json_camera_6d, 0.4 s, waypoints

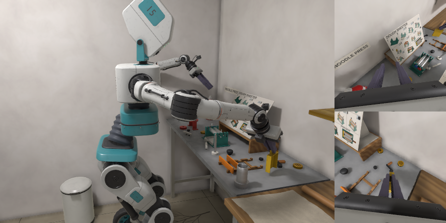R 458 164 1064, 51 60 61, 67 17 -72, 8. L 289 -166 1647, 66 75 -10, -39 23 -89, 40. Base. Camera 536, -1 -97 -24
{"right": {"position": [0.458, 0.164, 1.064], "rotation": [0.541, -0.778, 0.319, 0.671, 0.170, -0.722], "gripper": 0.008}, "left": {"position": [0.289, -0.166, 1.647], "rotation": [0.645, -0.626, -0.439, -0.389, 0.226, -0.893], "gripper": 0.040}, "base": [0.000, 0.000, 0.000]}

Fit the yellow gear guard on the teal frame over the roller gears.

{"right": {"position": [0.411, 0.068, 1.163], "rotation": [0.495, -0.848, 0.192, 0.580, 0.158, -0.799], "gripper": 0.000}, "left": {"position": [0.289, -0.166, 1.647], "rotation": [0.645, -0.626, -0.439, -0.389, 0.226, -0.893], "gripper": 0.040}, "base": [0.000, 0.000, 0.000]}
